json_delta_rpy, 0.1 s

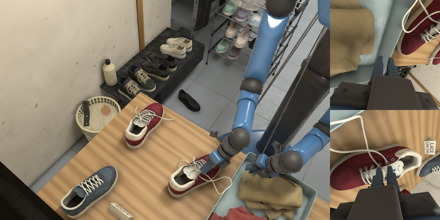R 603 40 935, 48 -14 -87, 88 4 48, 12. L 440 143 921, 16 -45 -88, 41 -78 47, 13. Base. Camera 1045 342 2039, -35 -47 -81, -82 57 2

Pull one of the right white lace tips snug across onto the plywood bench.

{"right": {"position": {"x": 1.5, "y": 2.3, "z": -1.4}, "rotation": {"roll": -1.5, "pitch": 0.5, "yaw": 2.3}}}
